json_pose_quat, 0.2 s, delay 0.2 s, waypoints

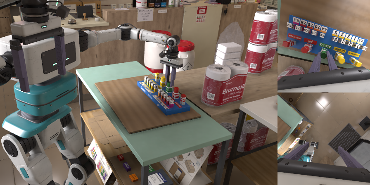R 410 -332 457, 0 0 -100, 0 -100 0, 128. L 443 566 95, 0 0 -100, -98 22 0, 25. Base. Camera 986 -836 788, -42 79 -45, 87 49 3
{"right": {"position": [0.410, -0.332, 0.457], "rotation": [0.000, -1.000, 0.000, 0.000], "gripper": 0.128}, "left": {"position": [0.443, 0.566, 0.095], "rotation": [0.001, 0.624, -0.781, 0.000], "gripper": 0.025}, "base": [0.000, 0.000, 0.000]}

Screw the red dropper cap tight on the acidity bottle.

{"left": {"position": [0.443, 0.566, 0.094], "rotation": [0.002, 0.621, -0.784, 0.000], "gripper": 0.040}}
